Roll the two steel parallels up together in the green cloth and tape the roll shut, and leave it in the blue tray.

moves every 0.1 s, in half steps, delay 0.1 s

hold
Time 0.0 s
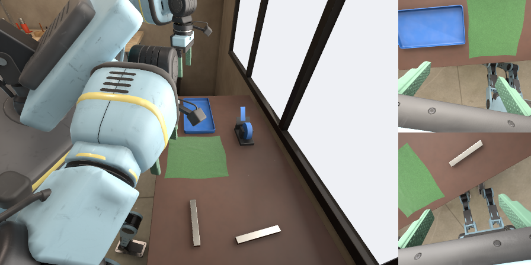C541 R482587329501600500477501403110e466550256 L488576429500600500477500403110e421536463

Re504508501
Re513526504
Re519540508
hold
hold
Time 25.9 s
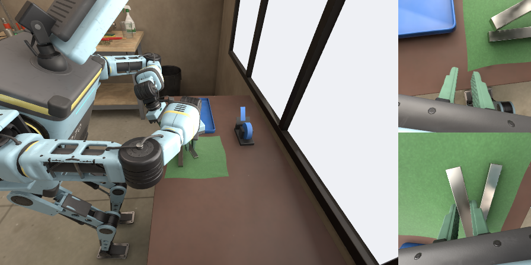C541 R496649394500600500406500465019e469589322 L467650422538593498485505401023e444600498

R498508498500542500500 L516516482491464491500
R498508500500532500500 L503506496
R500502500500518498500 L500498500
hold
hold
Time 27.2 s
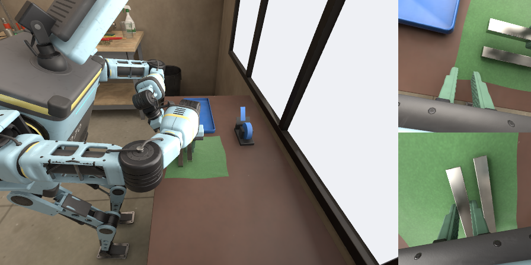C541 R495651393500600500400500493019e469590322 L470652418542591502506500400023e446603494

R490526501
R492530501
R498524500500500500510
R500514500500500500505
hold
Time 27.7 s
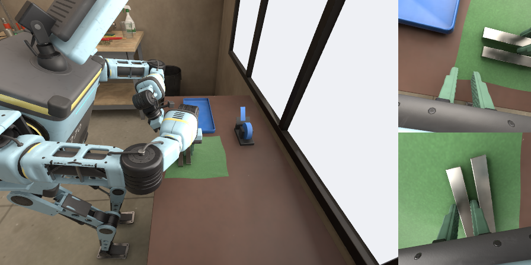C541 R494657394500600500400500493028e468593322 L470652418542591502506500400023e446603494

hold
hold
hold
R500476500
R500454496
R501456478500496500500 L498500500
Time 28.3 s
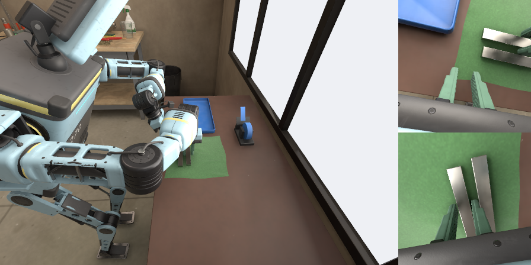C541 R494652393500600500400500493024e469591321 L470652418542591502506500400023e446603494

R501478456498488498500 L498500500
R497486444493466493500e496474454 L498500500
R491488441488444487500
R479490446486434486500
R468492450486432486500 L498500500
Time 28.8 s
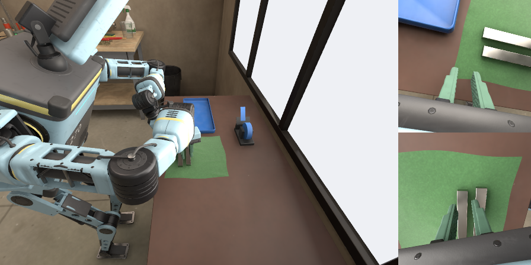C541 R492648380510599494410507458024e467585309 L470652418542591502506500400023e446603494

R460496457486434484500 L498500500
R455498463486434484500 L498500500
R452500470486434486500
R450502474486434486500 L498500500
R451504476486434486500
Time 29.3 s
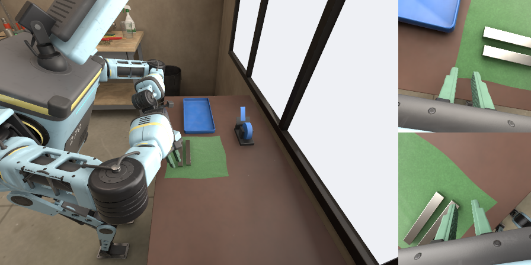C541 R480648370529595494453509412024e464581298 L469652418542591502506500400023e446603494

R455506477486434486500e489484473 L498500500
R468514482486434486500
R483518490488438487500
R491514495491462493500
R498504498496486497500
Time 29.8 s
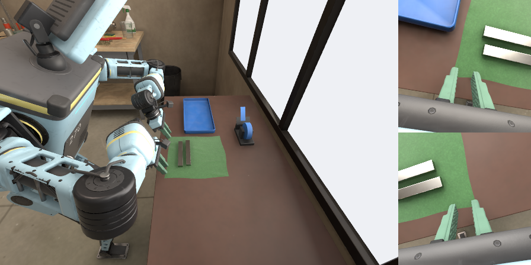C541 R472651366542591502505500400024e462579292 L469652418542591502506500400023e446603494

hold
hold
R513518504 L506518497
R523534509 L514534496
R519538508 L512536497
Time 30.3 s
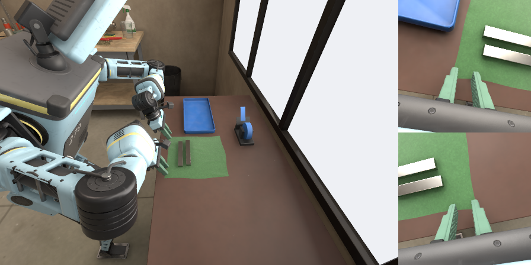C541 R475654367542591502506499400024e463581294 L470656418542591502506500400023e445605494

R508530503 L508522499
R502516500 L502510500
hold
R500516500500500502494 L500510500502500502495
L500510500
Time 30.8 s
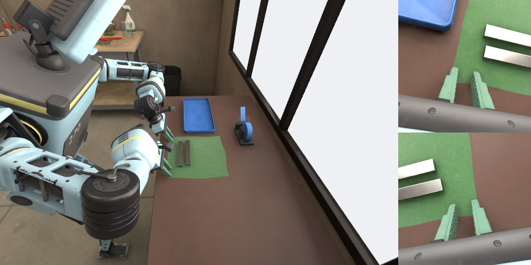C541 R476657368543590503506500400022e463583294 L471658417543590502506500400021e445606493

hold
R500516498500500502497 L500510502500500502500
hold
L500510502500500502497
L500510502500500502496
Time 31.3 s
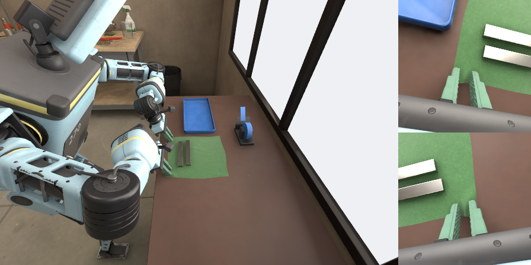C541 R476657368544590503506500400016e463583294 L471658417543590502506499400016e445607493

hold
R500516498499500504496 L500510502502500502497
hold
R500516498498500502497
hold
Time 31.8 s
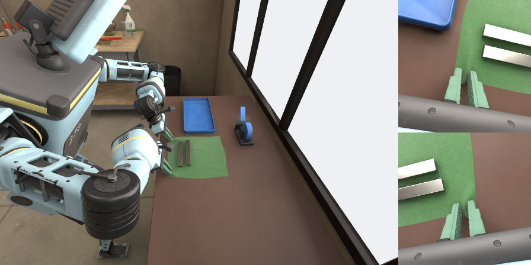C541 R476657368543590503507500400011e463583295 L471658417543590503506500400012e446607493

R500516498500502504497 L502510502500500502496
R500516498500502504500
R500516498 L500510502500500502497
R500516498498500502500
R500516498498500502495 L500510504
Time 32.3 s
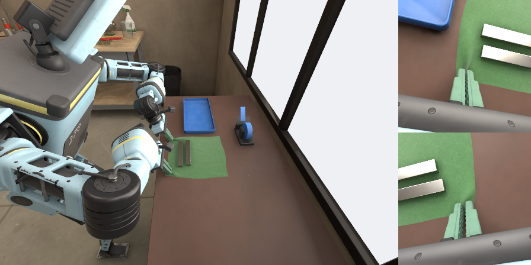C541 R476657369543590503506500400006e463583295 L471658416543590502506499400002e446607493

hold
L500510502
hold
L500510504
hold
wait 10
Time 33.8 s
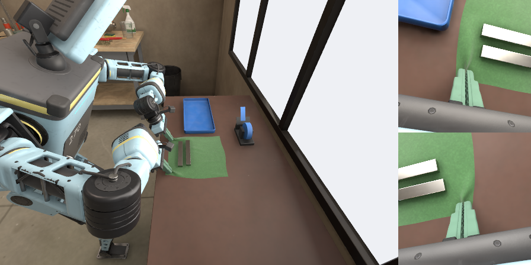C541 R476656369543590503507500400002e463583295 L471658416543590502506499400002e446607492

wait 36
R503498496496502519500 L507494505500498518500
R510480497496502535500 L513478504500498536500
R522468499497502541500 L525468505499500540500
R526470499497500541500 L529470504499500540500e513470490
R532478498497500541500 L535478506497500541500e516476482
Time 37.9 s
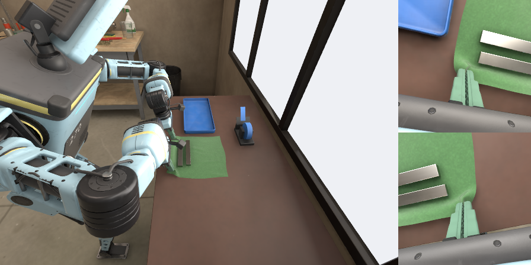C541 R480651369518598501506500400002e463579294 L476653417518598501506500400002e448602491

R536486500497500541500 L539486505497500541500
R538494501497500541500 L541494505497500543500
R540500499497500541500 L543498505499500540500
R540506499497500541500 L543504505499500540500
R538508499495500539500 L543508507499500540500
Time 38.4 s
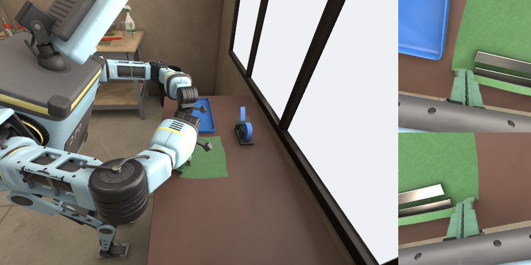C541 R490650369481598500506501400002e466583302 L487651417481598498506500400002e453601481

R536510500495500537500 L539510507499500538500
R534508500497500537500 L537508505498500536500e521492427
R532506500497500529500 L533506504499500528500e519480429
R526506499498500518522 L531504504500500516522e513484442
R516504498 L519502504501500508500e504492465
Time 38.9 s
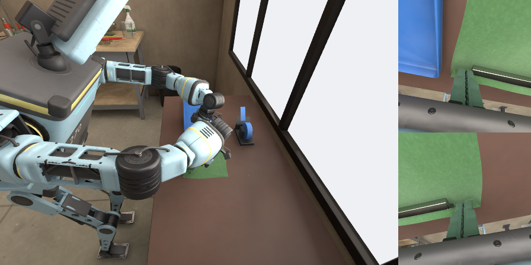C541 R498652370454589498506500400011e468590319 L496653418454589497507500400011e458599463

hold
R500498500500498500500
hold
hold
hold
hold
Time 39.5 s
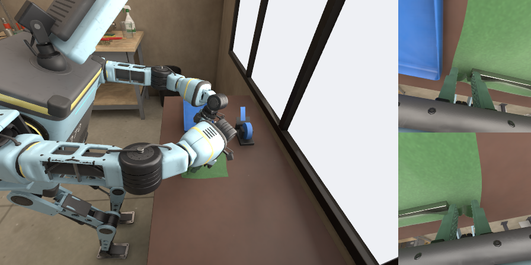C541 R499652370453588497506500400024e468591320 L497654418453588497506500400024e458598461

R500476500 L500474500
R506454501500500496500 L506452501500500496500e503466510
R532458500501500474500 L530458500501500474500e501452524
R559482501502500451500 L556482499504500451500e496460535
R579500500505500441500 L577500501505500439500e496474533
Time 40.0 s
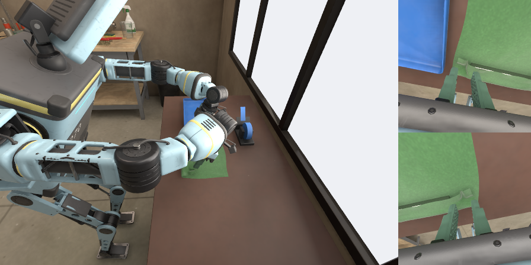C541 R506645370471596498506499400024e468584317 L503646418470595499506500400024e458590466

R589512499505500439500 L587512499503500439500e495494525
R597518498504500437500 L593518501502500437500e495506523
R591522501504500437500 L587522501504500437500e495510523
R579524500504500437500 L577524503506500437500
R561522501505500441500 L559524501505500441500
